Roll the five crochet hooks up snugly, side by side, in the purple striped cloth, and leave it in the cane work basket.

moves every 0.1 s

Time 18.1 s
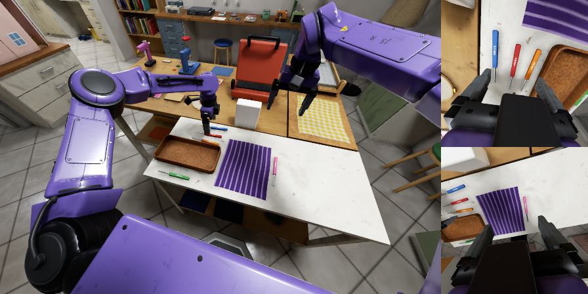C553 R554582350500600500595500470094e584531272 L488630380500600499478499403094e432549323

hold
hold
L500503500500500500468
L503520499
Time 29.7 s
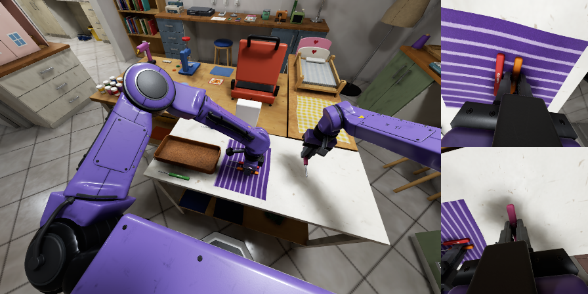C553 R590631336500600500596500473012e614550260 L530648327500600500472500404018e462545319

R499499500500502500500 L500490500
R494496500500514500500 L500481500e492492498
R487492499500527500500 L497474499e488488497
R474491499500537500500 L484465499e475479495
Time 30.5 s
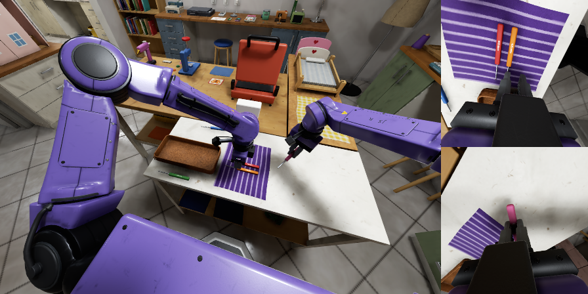C553 R572627336500600500560500420012e609547265 L515631326501600501473501404025e444533316

R435502498500540501500 L432490495499500501505e435491485
R435505498500540501500e470498524 L432494494e434497482
R438508499500540501500 L431496494499499501506e433503478
R443513499500541500500 L431498493e432509474
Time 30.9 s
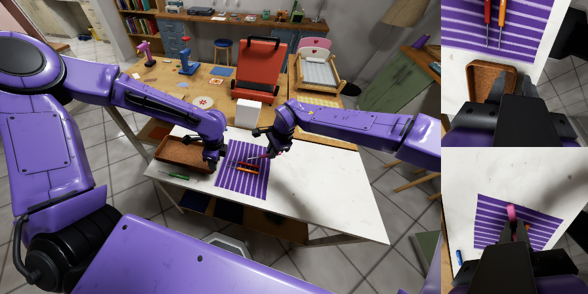C553 R549629335500600499515499401012e598546273 L491627324501600500473501404036e419531310

R450517499501539500500 L431500493e431516469
R461523499501530500500 L432502494e431525464
R473527499501519501500 L434504494e432537459
R485525499500510501500 L444507494e440549462
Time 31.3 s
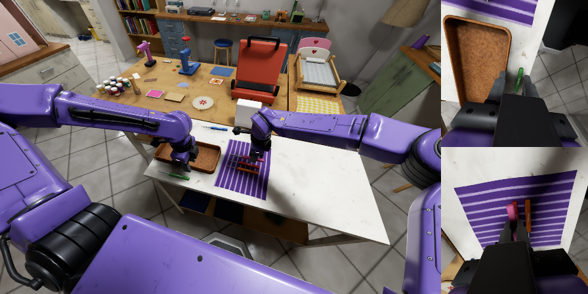C553 R534636335500600500475500403012e589550280 L467627322501600500474501403036e394539297

R494520500 L454509495500499502500e448564466
R499515500 L466509496e461576474
R501513500 L480506497e476558483
R501510500 Le492528494
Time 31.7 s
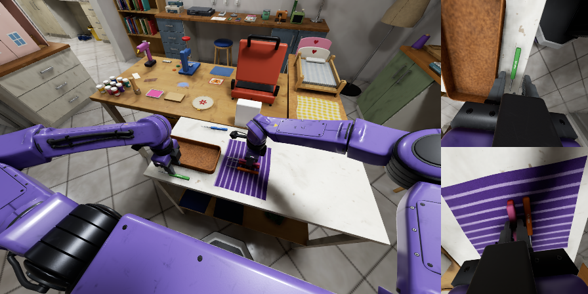C553 R532643335500600500472500404012e588553282 L454630321501600500475501403036e378564286

R501507500 Le500503500
R501504500 Le501497501
L499500500e500498500
R500500500500500500510 Le500499500
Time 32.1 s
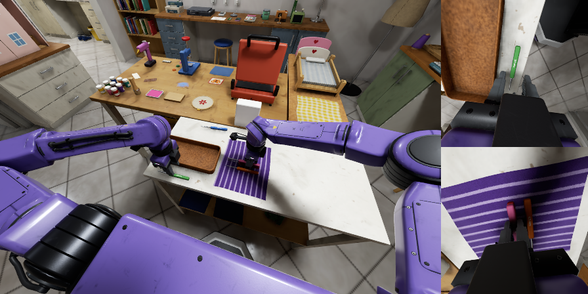C553 R532645335500600500472500404012e587554282 L453630321500600500475500403036e377565286

R500500500500500500506
R500499500
R501495500
R500489500
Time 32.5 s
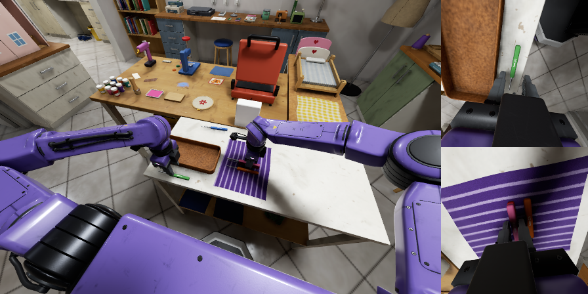C553 R532644335500600500472500404018e587554282 L453630321500600500475500403036e377565286

R500483500
R503477497
R512468488
R523463477
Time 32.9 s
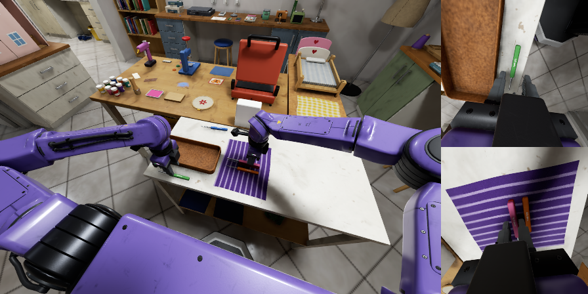C553 R534637333500600500472500404018e590549279 L453630321500600500475500403036e378565286

R535468465
R542478458500500500503
R546488454
R547493453499500499504
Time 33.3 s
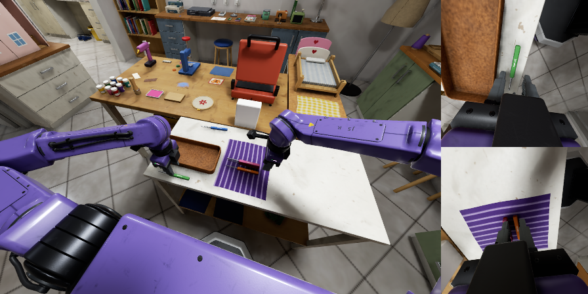C553 R547627320499600501472501404021e605542266 L453630321500600500475500403036e377565286

R547498453
R547501452
R547504452
R545507453
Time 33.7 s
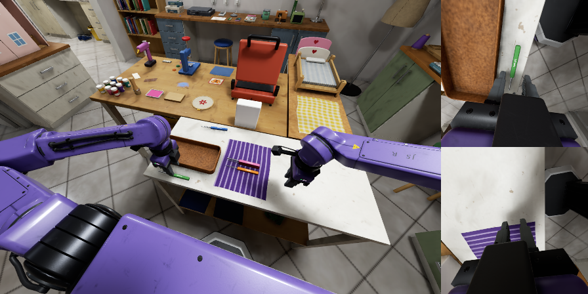C553 R564627303500600501472501404024e619542247 L453630321500600500475500403036e377565286

R541511458
R533512466
R520509479
R508504491
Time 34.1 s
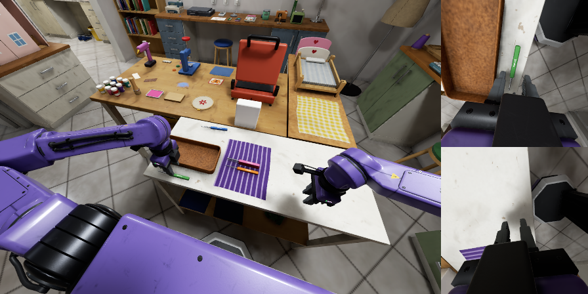C553 R576630291499600501472500404024e627547230 L453630321500600500475500403036e377565286

hold
hold
hold
L503520499
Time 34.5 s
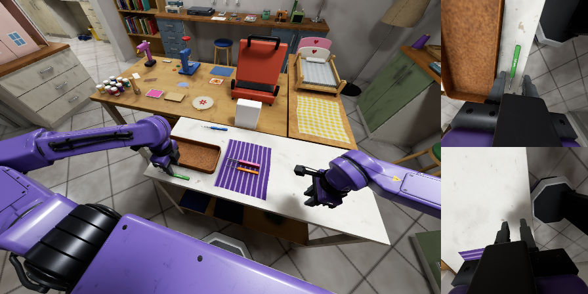C553 R577631290500600500472500404024e627547229 L453630321500600500475500403036e378565286

L505538499e508487514
L505545499500501500500
L504537500500501499500
L503526500
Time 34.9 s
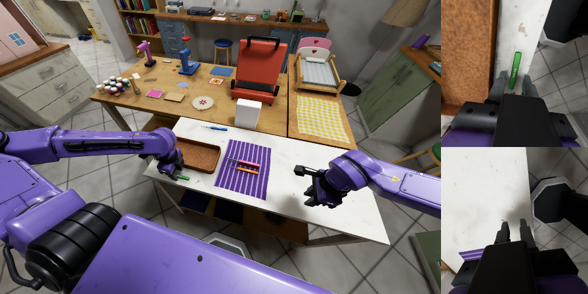C553 R577631290500600500472500404024e627547229 L454644320499600500474500403036e381560291

L502518500
L501510500
hold
hold
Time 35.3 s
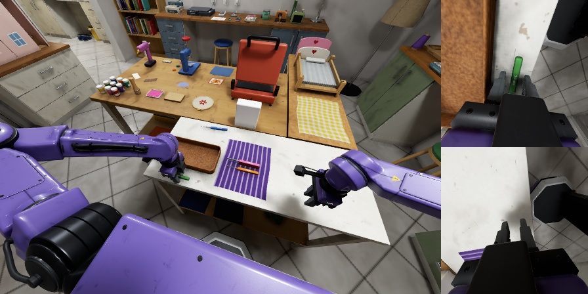C553 R577631290500600500472500404024e627547230 L455648321500600500474500403036e383560294

L500500499500500500464
hold
hold
hold
L500498500
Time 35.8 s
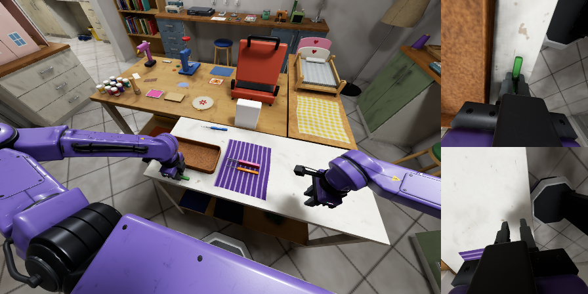C553 R577631290500600500472500404024e627547230 L455648321500600500474500403012e383560294

L500492500
L500483500
L500468500e490507486
L500459500e488514484
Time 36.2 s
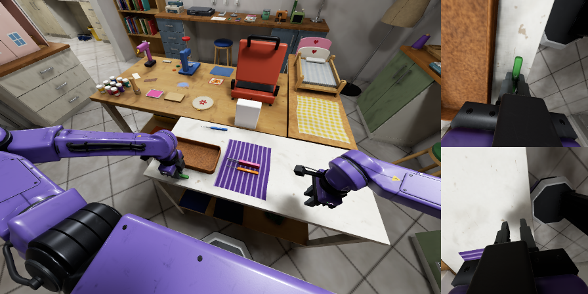C553 R577631290500600500472500404024e627547229 L455643321500600500474500403012e381561291

L500467500e493514490
Le498507497
hold
hold
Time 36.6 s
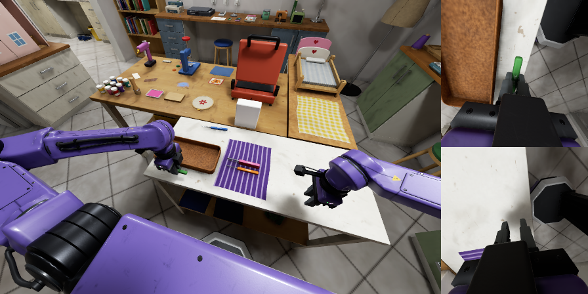C553 R577631290500600500472500404024e627547229 L455634321500600500474500403012e379564289

hold
L519493502e519464520
L540487504e542438538
L560485506e563430550
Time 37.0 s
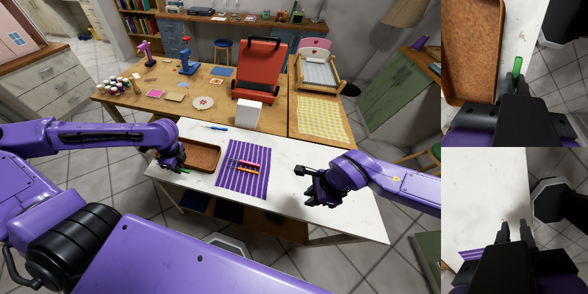C553 R577630290501600500472500404024e628547230 L461633321499600500474500403012e386553295

R502501500500500501500 L569489506500501499500e569449546
R501500500 L570493506e570464539
L569495505500501498500e569477533
L569497505e568486528
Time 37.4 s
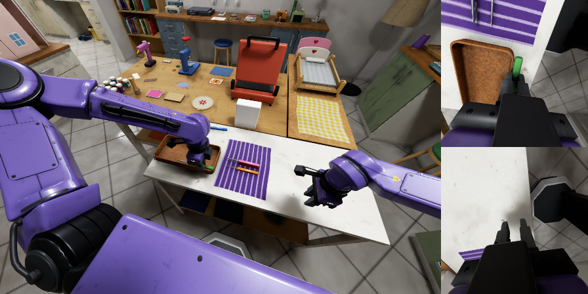C553 R577631290500600500472500404024e627547229 L484630324498600500473500404012e411537310

R500500500 L570499505e567494524
L570502505e566499519
L569505505e565505515
L567509505500501498500e564511512
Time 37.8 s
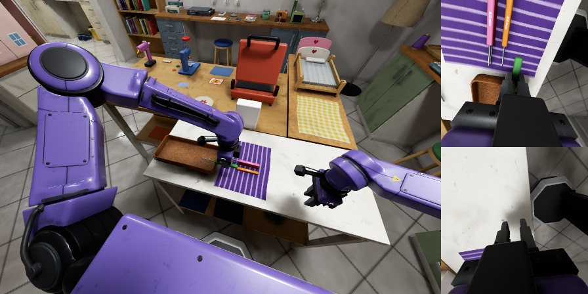C553 R577631290500600500472500404024e627547229 L509630325499600500473500404012e435536317

L564514505e560516509
L551520504e550519506
L537524504e537520505
L519525502
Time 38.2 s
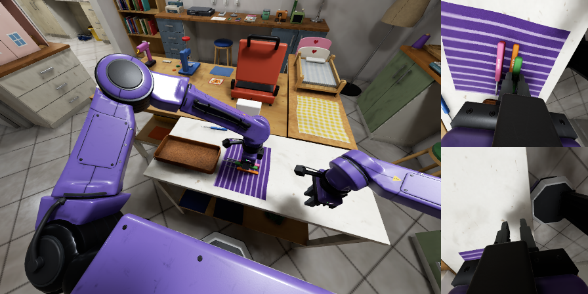C553 R577631290500600500472500404024e627547229 L528636327499600500472499404012e454542320

L508522501
L501518501
L500512501
L500508500
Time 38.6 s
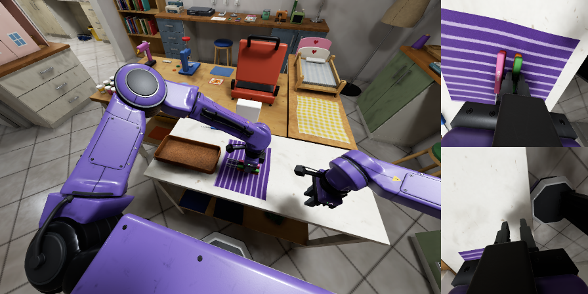C553 R577631290500600500472500404024e627547229 L530644327500600500472500404012e458546321

L500505500
hold
L500501500500500500510
L500500500500500500506
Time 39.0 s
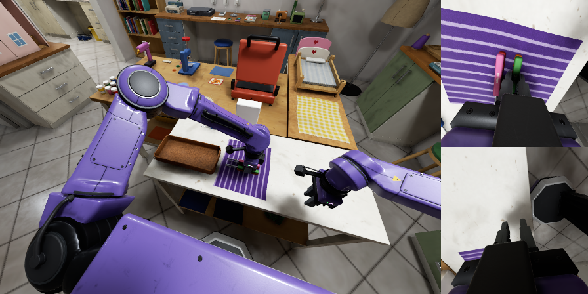C553 R577631290500600500472500404024e627547229 L530645327500600500472500404023e458547321

hold
hold
hold
hold
L500494500
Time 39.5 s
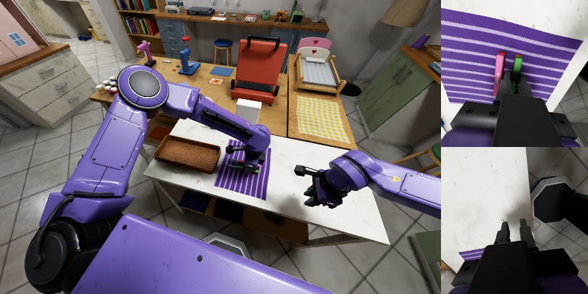C553 R577631290500600500472500404024e627547229 L530645327500600500472500404018e458547321

L500488500
L500484500
L500484501500500500504
L501488507
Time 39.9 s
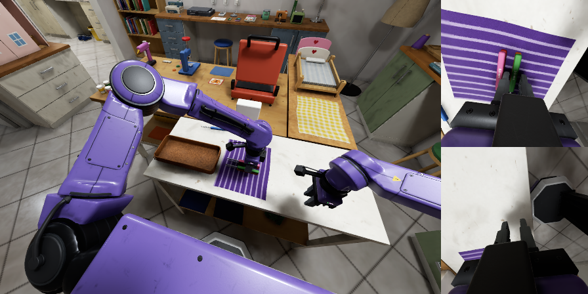C553 R577631290500600500472500404024e627547229 L530640327500600500472500404022e457544321

L503494513500500501523e500505502
L503502512
L502508507500500500514
L501514502
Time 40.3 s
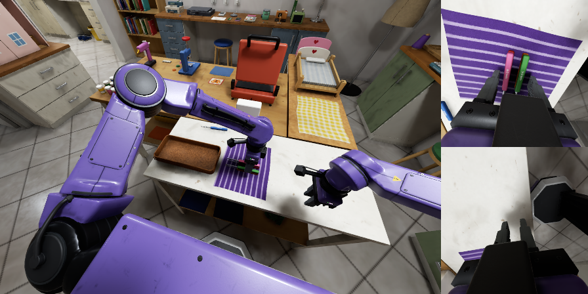C553 R577631290500600500472500404024e627547229 L531640331500600500472500404060e457546321

L500519500
L500519499
L499516500
L500510500
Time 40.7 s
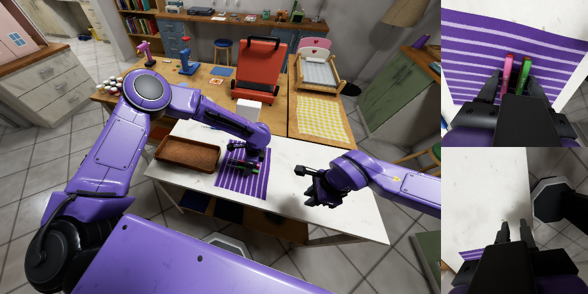C553 R577631290500600500472500404024e627547229 L531647331500600500472500404060e459549322

L500505500500500500487
hold
hold
hold
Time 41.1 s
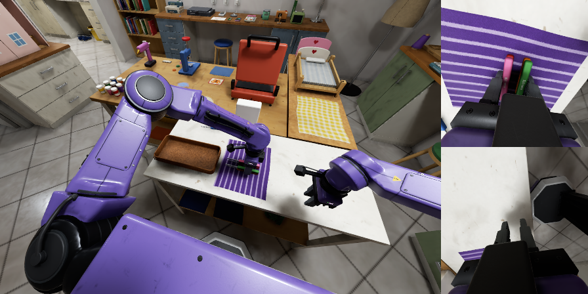C553 R577631290500600500472500404024e627547229 L531647331500600500472500404047e460550322

L500500500500500500489
hold
L500500500500500500491
hold
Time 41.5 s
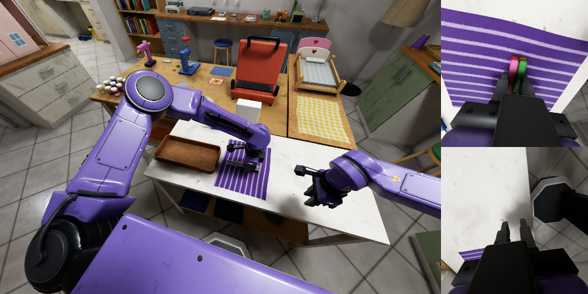C553 R577631290500600500472500404024e627547229 L531647331500600500472500404027e460550322

hold
hold
L499499500500500500508
L499497500
L500492500
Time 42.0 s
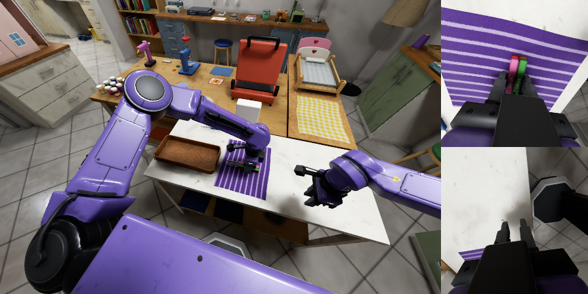C553 R577631290500600500472500404024e627547229 L531647331500600500472500404035e459549322

L500483500
L499473502
L492463514500499500500e482486498
L483458530
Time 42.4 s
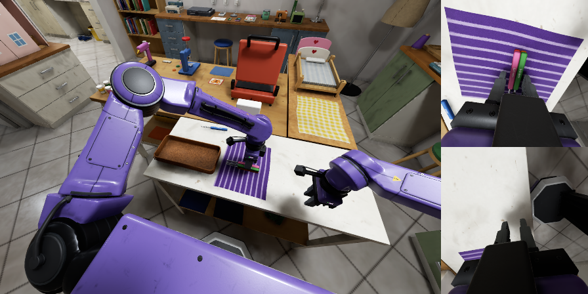C553 R577631290500600500472500404024e627547229 L530637334500600500473500404035e456545321

L473464547500497500500
L467474557
L464486561500497500500
L464491563500497501500e480513506
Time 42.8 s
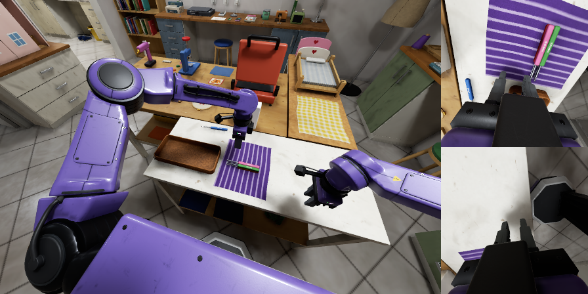C553 R577631290500600500472500404024e627547229 L518628354501600500476500403035e446544322

L463496563500497501500
L463499564500497501500
L463502564501497500500
L464504563501497500500
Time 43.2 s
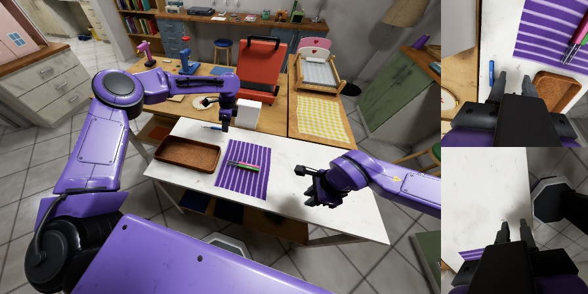C553 R577631290500600500472500404024e627547229 L505627376500600499479499402035e443550324

L467508558501497500500
L471511550501497500500
L482509532
L492504515
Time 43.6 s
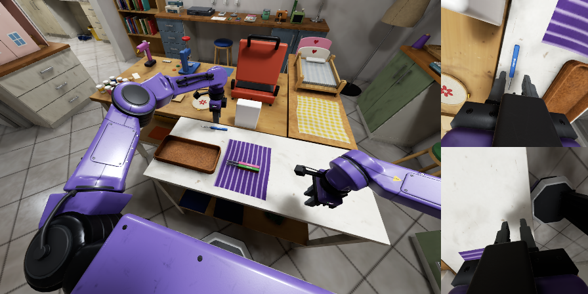C553 R577631290500600500472500404024e627547229 L496630392501600499482499402035e446558326

hold
L501500500
hold
hold
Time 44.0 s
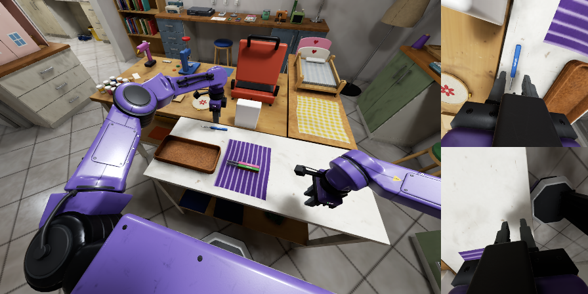C553 R577631290500600500472500404024e627547229 L496630393500600500482500402035e446559327

hold
hold
L504519499
L507537498e507521503
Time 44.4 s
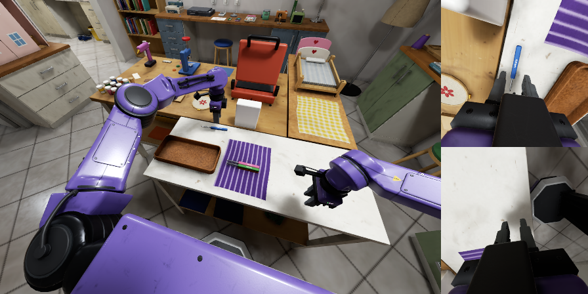C553 R577631290500600500472500404024e627547230 L496634393500600500482500402035e447559327

L507546498e508526503
L505537500
L502526500
L501517499
